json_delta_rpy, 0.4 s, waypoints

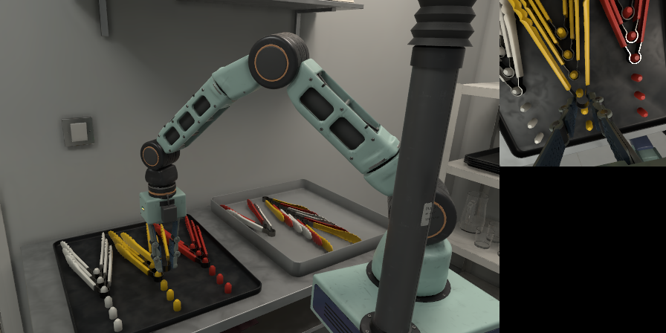R 414 390 85, 1 -1 -100, 16 -99 1, 25. Base. Camera -447 525 614, 88 -36 -31, -37 -93 3

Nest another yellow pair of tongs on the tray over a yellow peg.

{"arm": {"position": {"x": -2.1, "y": 6.7, "z": -8.0}, "rotation": {"roll": 0.5, "pitch": -0.1, "yaw": 0.0}, "grip": 0.00}, "base": {"forward": -0.1, "left": 0.0, "turn_left": 0.0}}
